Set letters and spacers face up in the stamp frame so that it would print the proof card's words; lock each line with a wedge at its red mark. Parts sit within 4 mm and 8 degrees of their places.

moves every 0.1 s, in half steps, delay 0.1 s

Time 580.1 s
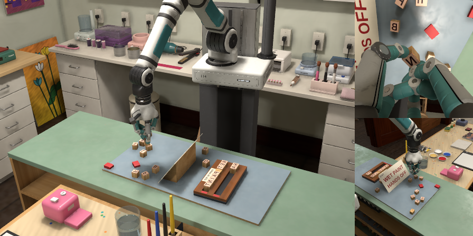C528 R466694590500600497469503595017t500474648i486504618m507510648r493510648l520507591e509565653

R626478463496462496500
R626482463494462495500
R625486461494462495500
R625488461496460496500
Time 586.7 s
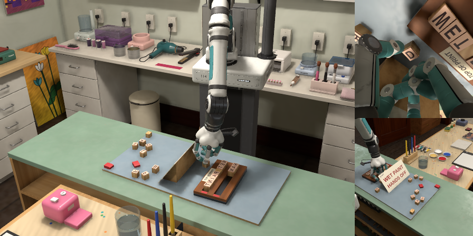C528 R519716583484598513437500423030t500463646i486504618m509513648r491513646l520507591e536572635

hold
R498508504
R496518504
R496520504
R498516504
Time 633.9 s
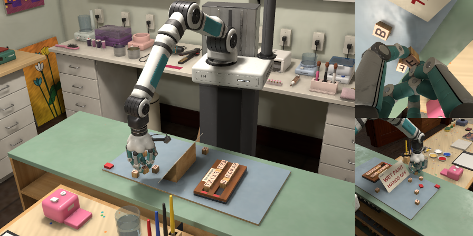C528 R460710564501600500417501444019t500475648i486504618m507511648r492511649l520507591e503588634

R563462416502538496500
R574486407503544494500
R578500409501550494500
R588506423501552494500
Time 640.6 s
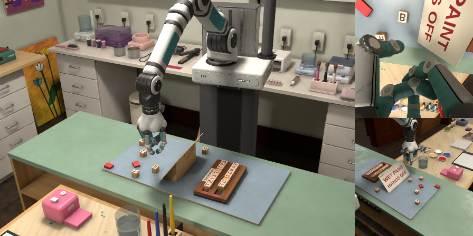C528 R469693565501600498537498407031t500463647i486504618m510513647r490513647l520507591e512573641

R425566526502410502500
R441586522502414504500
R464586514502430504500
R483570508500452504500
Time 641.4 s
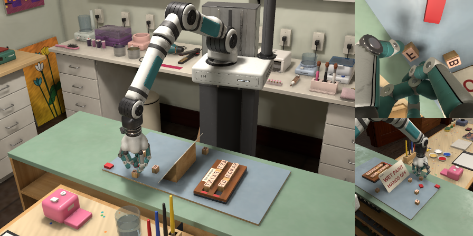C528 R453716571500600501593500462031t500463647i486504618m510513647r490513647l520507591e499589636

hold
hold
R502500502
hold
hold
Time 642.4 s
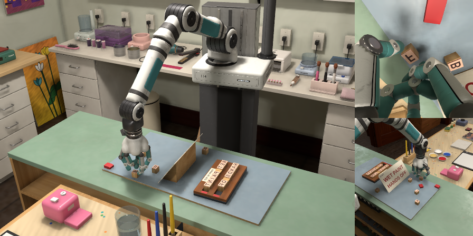C528 R454719571500600501592500462031t500463647i486504618m510513647r490513647l520507591e499590635

R500508502
hold
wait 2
Rt500503502m498498500r502498500
hold
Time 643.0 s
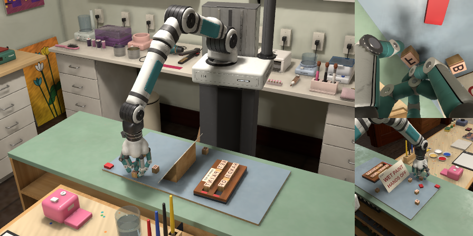C528 R454721571500600501592500461031t500463647i486504618m510513647r490513647l520507591e499592634

Rt500504501
Rt500507499m499498500r502498500
Rt500507499m499498500r502497500
Rt500507498m499498499r502497499
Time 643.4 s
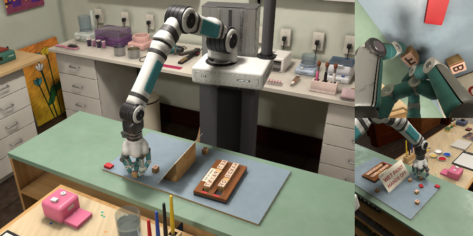C528 R454721571500600501592500461024t500468648i486504618m508511647r492511647l520507591e499592634

Rt500505499m498497499r503496498
Rt500508497r503495497
Rt500509497
Rt500509497
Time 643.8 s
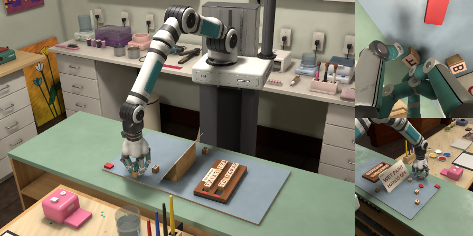C528 R454721571500600501592500461019t500473647i486504618m507510647r493510647l520507591e499592634

Rt500509497
Rt500508497
R502494502t500507497
R502474500500510500500
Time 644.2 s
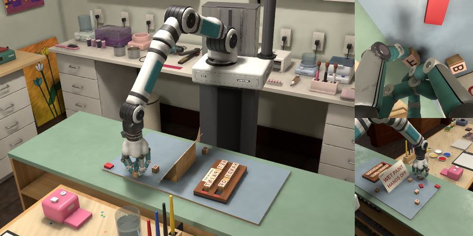C528 R454720571500600501592500461018t500475647i486504618m507511648r493511648l520507591e499592634

R507452493500524502500
R521432470500548502500
R536428445502570502500
R546442428502582502500
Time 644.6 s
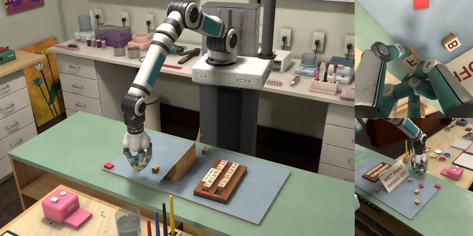C528 R457710566499600501579501439018t500475647i486504618m507511648r493511648l520507591e501588635

R550468423502588502500
R550486423504592500500
R550492427504594500500
R553494435502594500500
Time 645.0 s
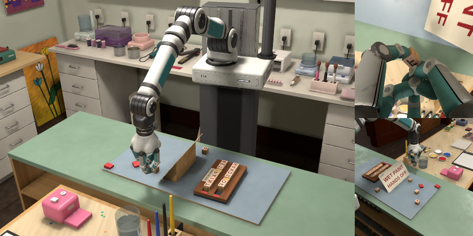C528 R467704550499600504526505404018t500475647i486504618m507511648r493511648l520507591e508592629

R558496442502594500500
R563496450502594500500
R566498461502594498500
R571496471502594498500
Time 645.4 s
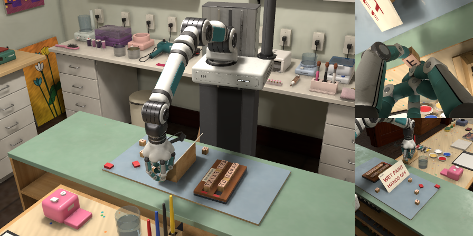C528 R480703538502600506459507409018t500475647i486504618m507511648r493511648l520507591e513601622

R578496484502594498500
R583496494500594498500
R586496505500596496500
R589496515500596496500
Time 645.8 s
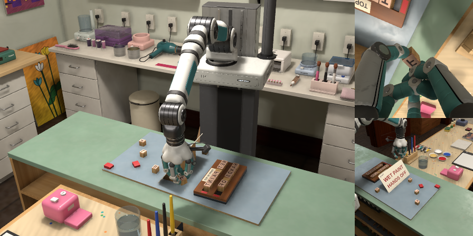C528 R500703534508600504407509464018t500475647i486504618m507511648r493511648l520507591e521597621

R594500522498594496500
R602510525498588496500
R602522525498582496500
R576536520498562496500
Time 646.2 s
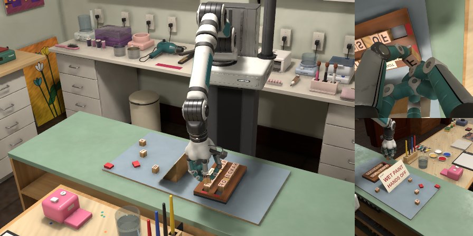C528 R518705538511599498403511521018t500475647i486504618m507511648r493511648l520507591e527588624

R541540512498540496500
R513528507500520498500
hold
hold
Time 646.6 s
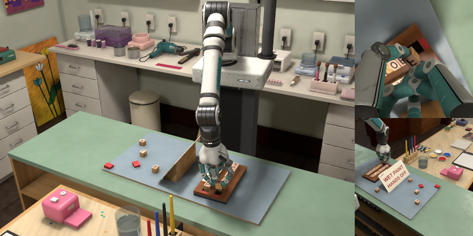C528 R526712540511599494412512545018t500475647i486504618m507511648r493511648l520507591e532587624

R500498502
hold
R500506504496500500500
R500516504494502499500
R500518504
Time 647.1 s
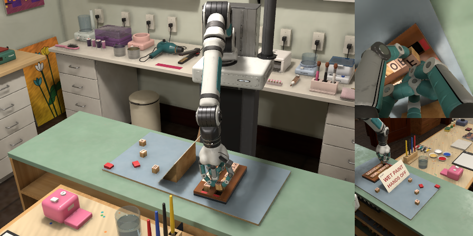C528 R527713540511599492412513545018t500475647i486504618m507511648r493511648l520507591e532587624

R500514504498500500500
R498506504
R493502505
R498502504503500508500
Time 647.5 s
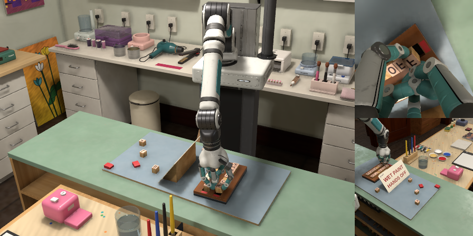C528 R526716540511599491412514545018t500475647i486504618m507511648r493511648l520507591e532588623

R506502501510500519500
R512506499514500524500
R510508499512500523500
R506506503506500517500
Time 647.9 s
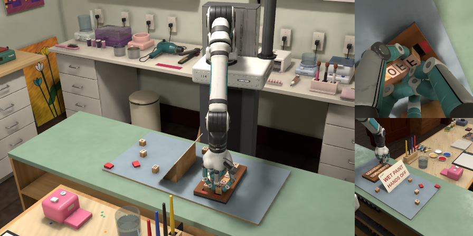C528 R527717540498600499411499546018t500475647i486504618m507511648r493511648l520507591e535590621

R504500504
R501498506500500502500
R502498504
hold
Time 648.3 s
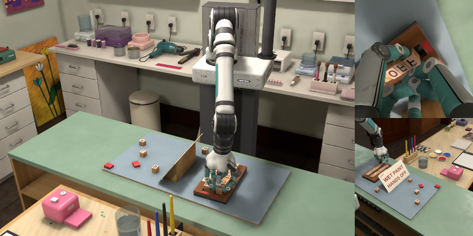C528 R528718540493600500411493546018t500475647i486504618m507511648r493511648l520507591e538592620

R500498502
Rt500497499m502502500r498502500
Rt500495500m503501500
Rm503501500r498502500
Rt500495500m503501500r497501500
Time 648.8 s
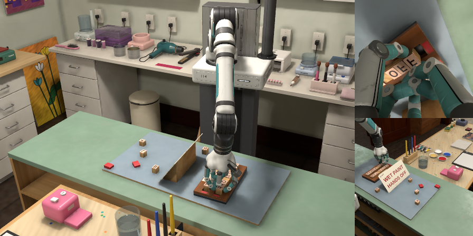C528 R528718540493600500411493546023t500472647i486504618m509513648r492513648l520507591e538592620

Rt500495500m501502500r498500500
Rm500501500r500499500
Rt500495500m499500499
Rt500495500
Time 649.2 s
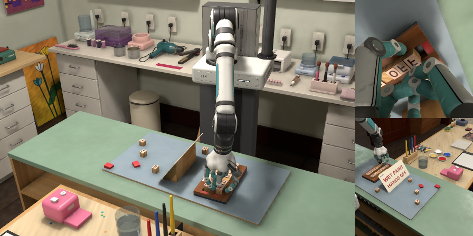C528 R528718540493600500411493545029t500467647i486504618m511514648r491513648l520507591e538592620

hold
Rt500495500
Rt500494500
Rt500491502
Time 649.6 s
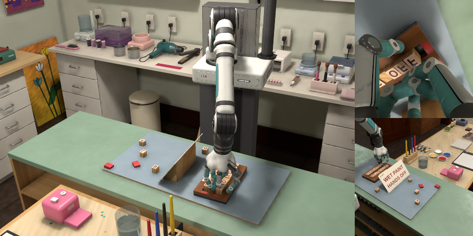C528 R528718540493600500411493546032t500461647i486504618m510513647r491513648l520507591e538592620

Rt500494502
R500496502t500499502
R498474504502504498500t500502501
R491444505506508499500
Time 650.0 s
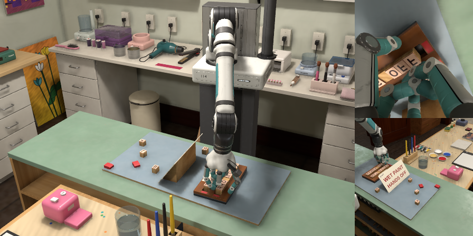C528 R528716541493600501412494546034t500458649i486504618m510513647r491513648l520507591e538591621

R475412511508518497500t500503500
R456398522511528493500t500504499
R428404535513538489500r499501500
R403424546513546487500t500503499
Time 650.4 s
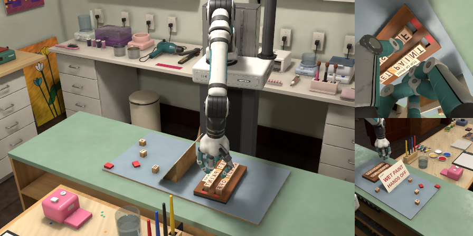C528 R519697545499600509422493562031t500462648i486504618m510513647r491513648l520507591e533583626

R386452555514554485500t500501499
R379474560516558484500r499500499
R375494562514560479500
R375504562510562477500r500500499
